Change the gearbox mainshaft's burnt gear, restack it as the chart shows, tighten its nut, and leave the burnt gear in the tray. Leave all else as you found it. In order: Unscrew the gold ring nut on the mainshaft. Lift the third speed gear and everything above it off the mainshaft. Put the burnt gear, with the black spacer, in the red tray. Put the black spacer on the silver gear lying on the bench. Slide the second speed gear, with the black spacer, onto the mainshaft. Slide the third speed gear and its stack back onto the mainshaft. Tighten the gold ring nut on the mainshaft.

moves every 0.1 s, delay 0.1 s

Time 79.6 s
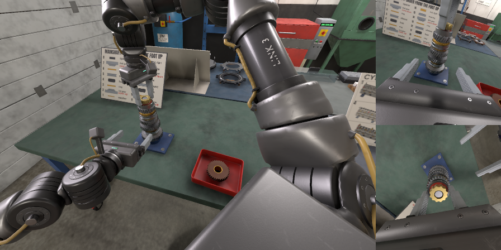C541 R464574369500600500452500412050e522495344 L458590342518526595598500482094e384591250 E460541

R500500500500443500500e500500500
R500500500501445500500e500502502
R500500500500444500500
R500500500500444500500e500500500
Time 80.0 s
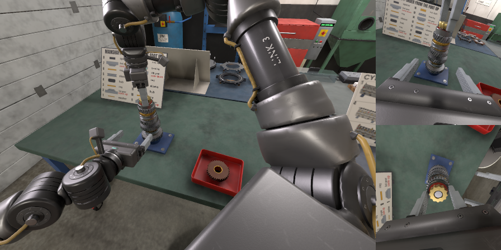C541 R464574369500600500533500406050e522495344 L458590342518526595598500482094e384591251 E460541

R500499500500444500500
R500500500500445500500e500500501
R500500500500444500500e500502502
R500500500500444500500
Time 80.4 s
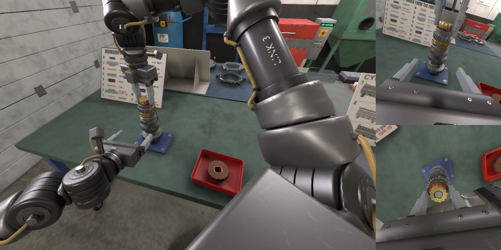C541 R464574369500600500592500461050e522494343 L459590342518526595598500482094e384592251 E460541

R500500500500444500500e500500500
R500499499501444500500
R500500500500444500500e501501501
R500500500500444500500e500502502
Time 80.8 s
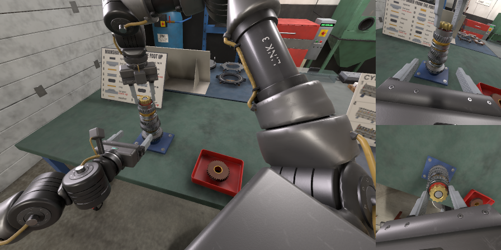C541 R464575369500600500591500542050e522494343 L458591342518526595598500482094e384592250 E460541

R500500500500444500500e501502502
R501500500500444500500e501501500
R500500499500444500500e500501501
R500499499500444500500
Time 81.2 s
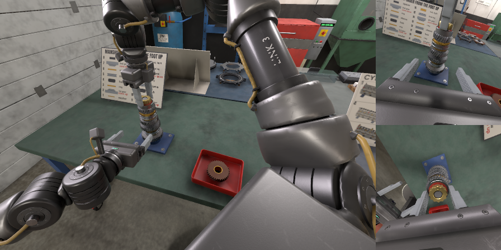C541 R464574369500600500530500595050e522495343 L458590342518526595598500482094e384592250 E460541

R500499500500444500500e500500500
R500500500500444500500
R500501500500444500500e500501501
R500500500500444500500
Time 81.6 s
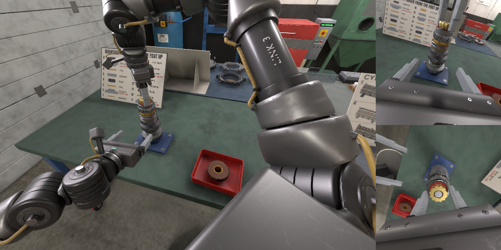C541 R464574369500600500449500586050e522494343 L458590342518526595598500482094e384592251 E460541

R500500500500445500500
R500499500500448500477
R500499499500468500500
R500500499500494499500
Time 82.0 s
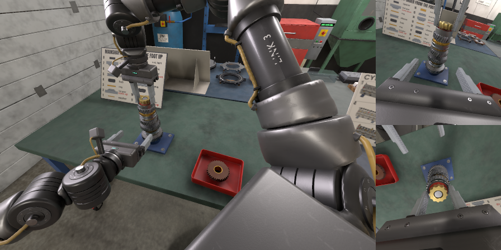C541 R464574370500600500402500522050e521492341 L458590342518526595598500482094e384592250 E460541

R500500500500523500500
R500500500500545500500
R500500500500554500500
R500500500500556500500
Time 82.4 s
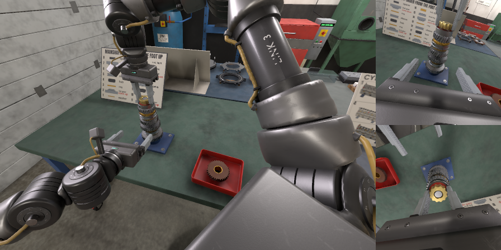C541 R464574369500600500411500545040e521493342 L458590342518526595598500482094e384592250 E460541

R500500500500557500500
R500500500500556500500
R500500500500556500500e501504503
R500500500500555500500e501499499
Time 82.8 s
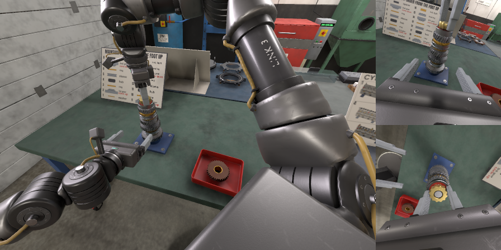C541 R464574369500600500474500596040e522498346 L458590342518526595598500482094e384592250 E460541

R500500500500555500500e501499499
R500500500500557500500e501498499
R500500500500556500500
R500500500500556500500e501501500
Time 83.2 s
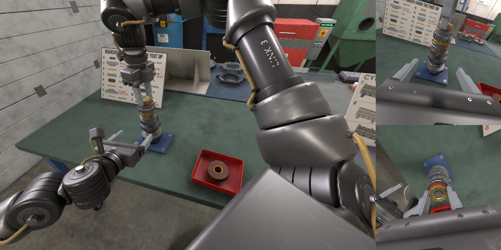C541 R464575369500600500554500584040e522497346 L459590342518526595598500482094e384592250 E460541

R500500500500556500500e501499499
R500500500500556500500e501499499
R500500500500555500500e501499499
R500500500500555500500e500500500
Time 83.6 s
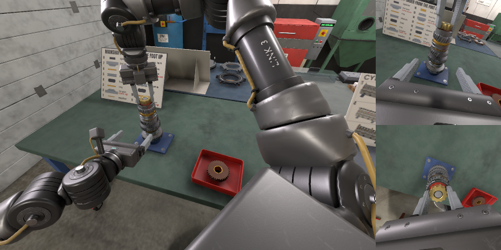C541 R464575369500600500599500517040e522497346 L458590342518526595598500482094e384592251 E460541

R500500500500557500500e501499500
R500500500500556500500
R500500500500556500500e500501500
R500500500500556500500e500499499
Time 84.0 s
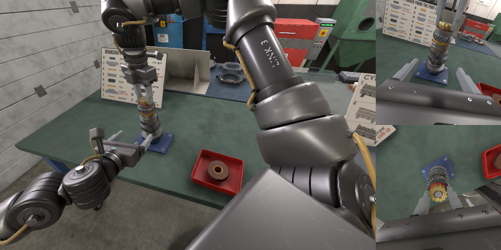C541 R464575369500600500579500439040e522498346 L459590342518526595598500482094e384592251 E460541

R500500500500556500500e500499499
R500500500500556500500e500499499
R500500500500556500500e499500500
R500500500500556500500e500500501
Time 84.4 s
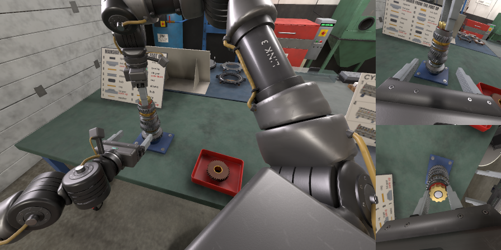C541 R464574369500600500509500400040e522497346 L458590342518526595598500482094e384591251 E460541

R500500500500556500500e500501501
R500500500500556500500e499501500
R500500500500556500500e499502501
R500500500500552500500
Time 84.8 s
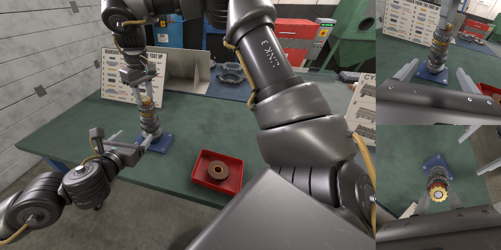C541 R464574369500600500432500427040e522498346 L458590342518526595598500482094e384591251 E460541

R500500500500534500500
hold
hold
hold
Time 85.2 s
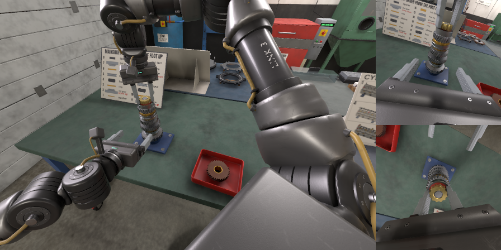C541 R464574369500600500405500469040e522499347 L458590342518526595598500482094e384591251 E460541

R500500500500479500510
R500500500500459500509e499491493
R500500500500451500500
R500500500500451500500 L500500500
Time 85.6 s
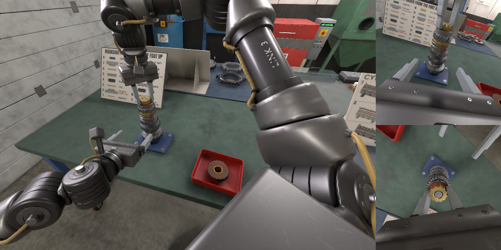C541 R464574369500600500419500442040e522498346 L458590342518526595598500482094e384591251 E460541

R500500500500451500500
R501500500500450499500
R501500500500450500500e499497498
R500499499500451500500e501500501
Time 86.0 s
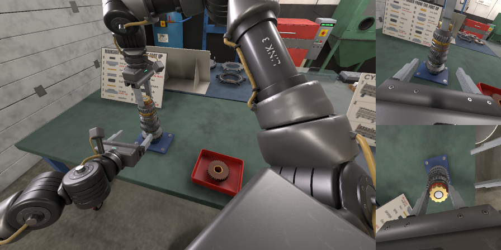C541 R464575369500600500479500402049e521495343 L459590342518526595598500482094e384591250 E460541

R500500500500451500500
R500500500500450500500e500500500
R500500500500450500500e501502502
R500500500500450500500
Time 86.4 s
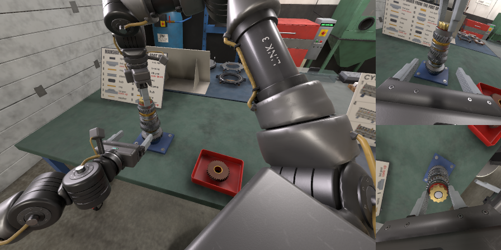C541 R464575369500600500550500414049e522495343 L459590342518526595598500482094e384592250 E460541

R500500500500451500500e500500499
R500499500500451500500
R500500500500450500500e501501501
R500499500501453500478
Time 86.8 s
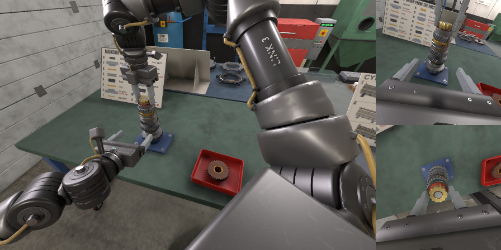C541 R464575369500600500595500470049e521494343 L459590342518526595598500482094e384592251 E460541

R500500500500472500500
R500500499500496500500
R500500499500523500500
R500500499500544500500
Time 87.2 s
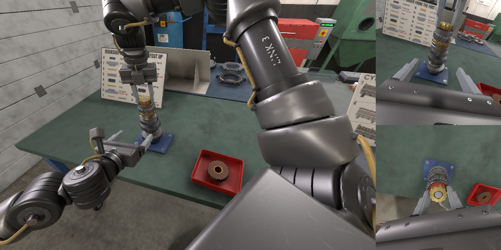C541 R464575370500600500599500511040e522494343 L459590342518526595598500482094e384592250 E460541

R500500499500555500500
R500500499500557500500e501506505
R500500500500556500500e501502502
R500500500500555500500e501500500
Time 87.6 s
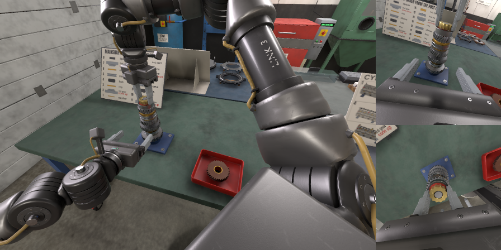C541 R464575369500600500581500442040e522497346 L459591342518526595598500482094e384592250 E460541

R500500500500550500500
R500500500500544500500e501499499
R500500500500540500500
R500500500501540500500e501499499
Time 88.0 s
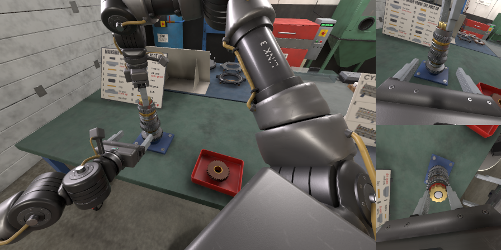C541 R464575369500600500521500402040e522498346 L459591342518526595598500482094e384592250 E460541

R500500500501541500500e501498499
R500500500500539500500
R500500500500497500500
hold
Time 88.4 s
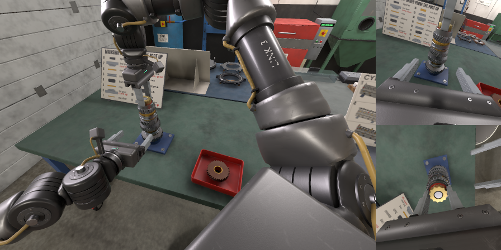C541 R464575369500600500464500407041e522498346 L459591342518526595598500482094e384592251 E460541

hold
hold
hold
R500500500500512500500
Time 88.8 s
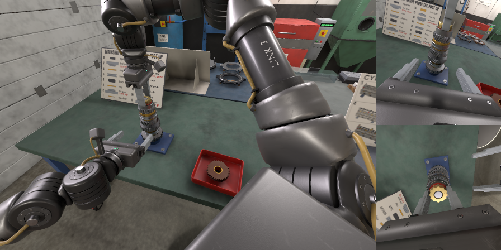C541 R464575369500600500479500402040e522498346 L459591342518526595598500482094e384592250 E460541

R499500500500526500500e500499499
R499500500500534500500
R500500500500532500500
R500500500500521500500
